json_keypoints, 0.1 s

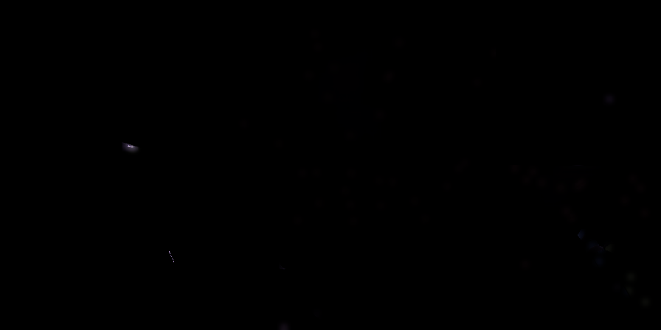R 509 -78 1062, 29 -2 -96, 82 51 24, 30, tips 56 104 75, 27 143 97, 4 154 102, -18 145 98, -40 123 85. L 149 703 1211, 62 71 -33, 51 -5 86, 0, tips 21 -44 80, 17 -47 124, 6 -44 74, -10 -40 66, -22 -39 60. Camera 202 -253 1670, 25 73 -64, 94 -35 -4
{"right": {"points": [473.4, -75.3, 1177.1, 488.1, -90.8, 1056.4, 529.2, -65.1, 1068.4], "thumb": [55.6, 103.7, 74.9], "index": [27.0, 143.1, 97.2], "middle": [3.9, 154.0, 101.7], "ring": [-17.9, 144.7, 97.9], "little": [-39.8, 122.7, 85.5]}, "left": {"points": [74.8, 617.8, 1250.8, 154.3, 702.8, 1220.0, 144.1, 703.8, 1202.8], "thumb": [21.0, -44.0, 80.4], "index": [17.4, -46.8, 124.2], "middle": [5.9, -43.5, 74.1], "ring": [-9.8, -39.9, 66.1], "little": [-22.4, -38.9, 59.6]}}

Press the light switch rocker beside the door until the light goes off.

{"right": {"points": [473.6, -74.8, 1177.1, 488.2, -90.4, 1056.4, 529.5, -64.7, 1068.5], "thumb": [55.6, 103.7, 74.8], "index": [26.9, 143.6, 96.4], "middle": [3.8, 154.2, 101.9], "ring": [-17.2, 144.7, 98.0], "little": [-39.9, 122.7, 85.5]}, "left": {"points": [48.8, 594.6, 1251.9, 128.6, 679.3, 1220.9, 118.4, 680.3, 1203.7], "thumb": [21.4, -44.7, 81.2], "index": [17.0, -47.4, 124.6], "middle": [5.9, -43.5, 74.0], "ring": [-9.9, -39.9, 66.3], "little": [-22.3, -38.7, 59.8]}}
